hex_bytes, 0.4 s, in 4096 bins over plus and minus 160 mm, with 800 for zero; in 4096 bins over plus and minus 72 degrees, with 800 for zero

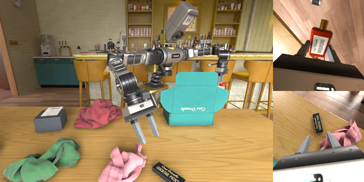R 44 294 439, 37 83 -42, -74 0 -67, 56. L 618 258 1070, 0 100 -1, 71 0 70, 58. Base. Camera 402, 0 28 96, 100 0 0

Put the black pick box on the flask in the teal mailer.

9147FCA818148037E47E2800800800800800800818800800800
